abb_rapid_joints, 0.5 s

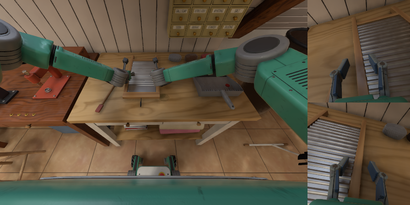R joints 87 6 61 80 28 61 107, 679 -23 35, 82 1 -57, 1 -100 0, 50. L joints 97 21 47 94 23 53 118, 676 175 35, 82 1 -57, 1 -100 -1, 50. Torso joints 265. Base. Head 0 55. Camera 117 1 497, 57 0 -82, 0 -100 0
T_ROB_R: MoveAbsJ [87.3,6.2,61.2,79.8,28.3,60.6,107.1], vmax, fine, tool0;
T_ROB_R: g_MoveTo 49.9;
T_ROB_L: MoveAbsJ [97.4,20.8,46.7,93.6,23.2,53.3,117.7], vmax, fine, tool0;
T_ROB_L: g_MoveTo 49.9;
Set_torso [264.9];
Set_base [0.0,0.0,0.0];
Set_head [0.1,55.0];

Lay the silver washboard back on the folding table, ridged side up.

T_ROB_R: MoveAbsJ [94.2,11.9,62.8,90.6,31.5,62.6,104.8], vmax, fine, tool0;
T_ROB_L: MoveAbsJ [106.2,24.1,46.1,102.9,27.5,54.4,115.6], vmax, fine, tool0;
Set_base [0.0,-0.1,0.0];
